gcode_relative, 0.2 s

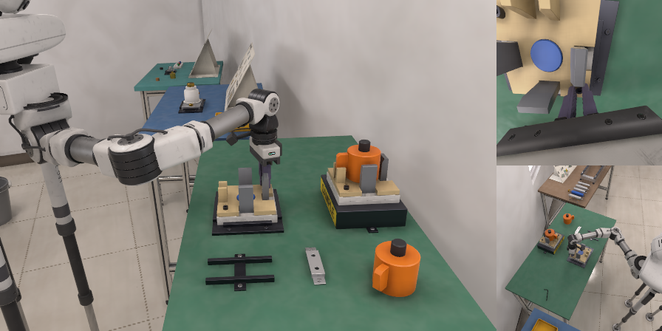R 787 76 56, 0 -1 -100, -41 91 -1, 12. Base. Camera 865 -930 559, -11 91 -41, 99 10 -4

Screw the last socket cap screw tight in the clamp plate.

G91 G1 X0.0 Y0.0 Z0.0 A0.0 B0.0 C-22.6 S0.3
